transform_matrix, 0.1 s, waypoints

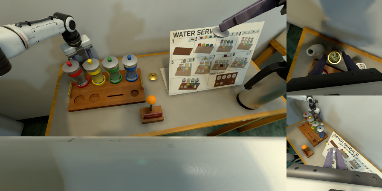R 501 -248 349, 41 46 -79, 74 -67 0, 12. L 642 330 31, 9 8 -99, 65 -76 0, 65. Base. Head 0 60. Camera 136 0 556, 50 0 -87, 0 -100 0
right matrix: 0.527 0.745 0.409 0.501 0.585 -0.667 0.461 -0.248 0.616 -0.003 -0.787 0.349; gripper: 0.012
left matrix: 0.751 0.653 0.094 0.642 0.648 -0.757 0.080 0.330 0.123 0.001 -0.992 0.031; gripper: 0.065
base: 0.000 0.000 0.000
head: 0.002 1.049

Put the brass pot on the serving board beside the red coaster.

right matrix: 0.526 0.746 0.409 0.501 0.585 -0.666 0.463 -0.248 0.618 -0.004 -0.786 0.349; gripper: 0.000
left matrix: 0.750 0.655 0.090 0.642 0.650 -0.756 0.080 0.330 0.120 -0.002 -0.993 0.031; gripper: 0.025
head: -0.005 1.041
